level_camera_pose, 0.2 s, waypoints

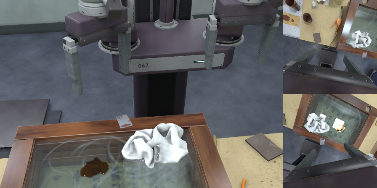R -86 374 542, -1 100 -5, -74 -4 -67, 110. L 206 368 594, 0 100 0, -99 0 -12, 110. Camera 638, 0 61 79, 100 1 0
R479594386499600495426496433110 L551592398500600500401500488110

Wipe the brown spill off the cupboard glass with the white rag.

R491599381500600492450493414110
